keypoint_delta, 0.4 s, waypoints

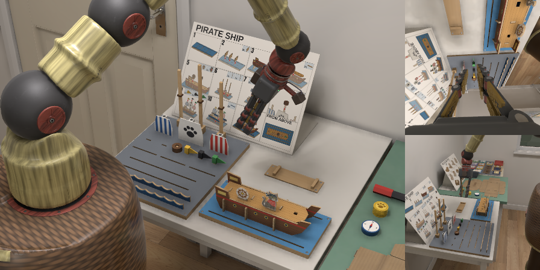R 104 1033 1462, -35 92 19, -51 -1 -86, 24. Base. Camera 1207, -1 59 81, 100 2 0

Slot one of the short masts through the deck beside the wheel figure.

R481534622452463531452464532
